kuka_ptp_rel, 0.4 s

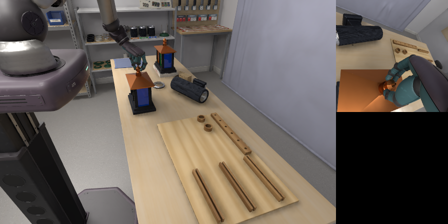R joints -61 56 21 90 114 -64 -38, 289 451 222, 1 0 -100, 93 -36 1, 20, tips 15 27 124, 24 59 125, 6 64 125, -10 43 56, -22 42 51. Torso joints 842. Base. Camera 367 -487 578, 7 82 -56, 100 -8 1

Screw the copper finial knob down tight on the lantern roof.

PTP_REL {A1 0.32, A2 -0.59, A3 0.29, A4 1.35, A5 -0.68, A6 1.06, A7 -0.17}
GRIP(21.8)
SET_thumb({thumb_x 0.7, thumb_y -12.7, thumb_z 2.6})
SET_index({index_x 1.7, index_y 9.3, index_z 2.4})
SET_middle({middle_x -0.5, middle_y 7.4, middle_z 2.1})
